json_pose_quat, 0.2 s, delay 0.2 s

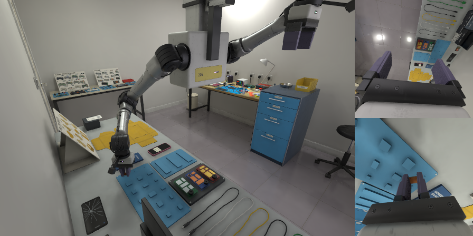R 60 -528 868, 0 -1 -100, -60 -80 1, 17. L 508 -52 1435, 0 0 -100, 0 -100 0, 94. Base. Camera 751 -704 1449, -74 54 -40, 59 80 -2
{"right": {"position": [0.060, -0.528, 0.868], "rotation": [0.005, 0.949, -0.314, 0.000], "gripper": 0.017}, "left": {"position": [0.508, -0.052, 1.435], "rotation": [0.000, -1.000, 0.000, 0.001], "gripper": 0.094}, "base": [0.000, 0.000, 0.000]}

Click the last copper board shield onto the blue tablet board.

{"right": {"position": [0.126, -0.428, 0.869], "rotation": [0.004, 0.977, -0.214, -0.002], "gripper": 0.009}}
